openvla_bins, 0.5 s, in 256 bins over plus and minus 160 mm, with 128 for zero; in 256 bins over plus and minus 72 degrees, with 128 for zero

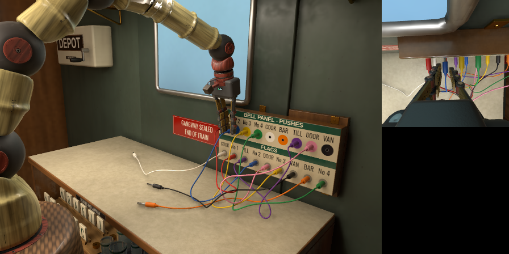R 134 3 1037, 14 91 39, 71 18 -68, 22. Base. Camera 486, 1 -97 -25

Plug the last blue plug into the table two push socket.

114 132 114 128 128 127 43 128 128 128
